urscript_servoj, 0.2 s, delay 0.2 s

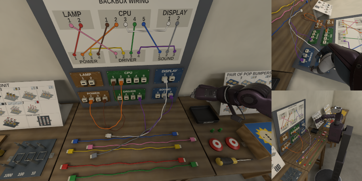R joints 53 92 -58 119 89 -33 -55, 466 -327 1146, 60 -24 -77, 36 93 0, 17, tips 13 18 104, 13 60 105, 5 36 62, -9 34 56, -18 32 50. Torso joints 800. Base. Head -4 43. Camera 133 -10 1526, 73 -6 -68, -8 -100 0
servoj([0.9273, 1.6008, -1.0083, 2.0751, 1.5595, -0.5829, -0.9673])
rq_move(200)
set_thumb([0.013, 0.018, 0.104])
set_index([0.013, 0.060, 0.105])
set_middle([0.005, 0.036, 0.062])
set_ring([-0.009, 0.034, 0.056])
set_little([-0.018, 0.032, 0.050])
set_torso([0.800])
set_base([0.000, 0.000, 0.0000])
set_head([-0.0781, 0.7516])

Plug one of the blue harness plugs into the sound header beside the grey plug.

servoj([0.9562, 1.4984, -0.9699, 2.0723, 1.5372, -0.6684, -0.9891])
rq_move(199)
set_index([0.012, 0.060, 0.105])
set_ring([-0.009, 0.033, 0.056])
set_little([-0.018, 0.033, 0.050])
set_head([-0.0792, 0.7516])
